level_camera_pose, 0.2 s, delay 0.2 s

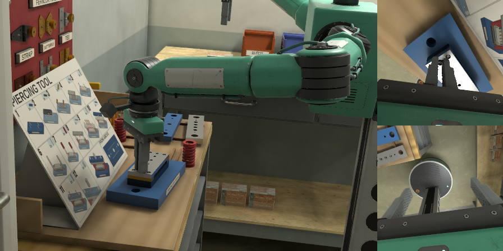R 139 225 1872, 0 100 0, 16 0 99, 110. L -76 473 1147, 0 100 0, -50 0 87, 8. Base. Camera 566, 2 31 95, 100 -6 0
R535556718500600500516500599110 L481618537500600500450500587008 B500500500

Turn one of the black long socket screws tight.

L481618537501600500492500600023
